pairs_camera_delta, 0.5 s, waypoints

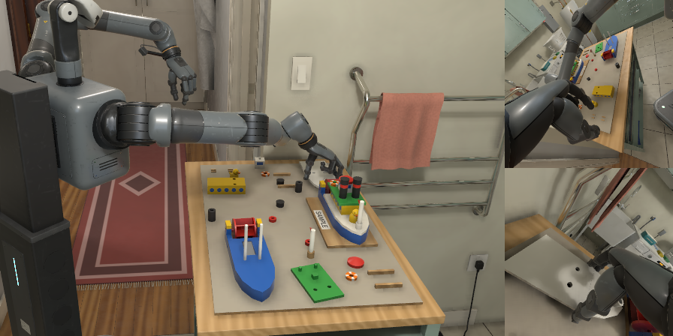R 235 26 1874, -3 90 43, 99 -3 12, 90, tips 15 -5 123, 29 102 125, 6 101 125, -13 41 59. L -239 -234 1840, -4 90 43, -76 -30 57, 19, tips 16 -22 124, 26 -71 125, 6 -44 75, -13 -40 66. Base. Camera 1711, 4 -90 -42

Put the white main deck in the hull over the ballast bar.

R: position x=-32 y=-60 z=-29 rotation rx=+0.0 ry=-6.3 rz=-2.7 grip=-16 thumb thumb_x=+2 thumb_y=+33 thumb_z=+1 index index_x=-1 index_y=-13 index_z=+3 middle middle_x=+0 middle_y=-15 middle_z=+0 ring ring_x=+0 ring_y=+2 ring_z=-3 | L: position x=+0 y=+0 z=+0 grip=+1 thumb thumb_x=+0 thumb_y=+1 thumb_z=+0 index index_x=+0 index_y=+0 index_z=+0 middle middle_x=+0 middle_y=+0 middle_z=+0 ring ring_x=+0 ring_y=+0 ring_z=+0 | base forward=+0 left=+0 turn_left=+0.0
